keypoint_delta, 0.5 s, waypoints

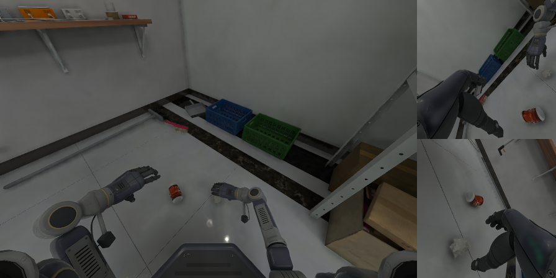R 74 779 379, -17 90 40, -95 -26 18, 85, tips 15 -3 125, 21 97 126, 4 97 125, -12 98 122, -28 99 105. L -240 488 267, 2 89 45, -68 35 -65, 96, tips 15 12 123, 21 -106 124, 4 -106 125, -13 -107 122, -28 -104 102. Base. Head 0 42. Camera 915, 0 67 74, 100 0 0

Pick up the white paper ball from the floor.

R489504500506494513501502496t500500500i500500500m500500500r500500500l500500500 L502494496492496507499500501 B500500500 E499499
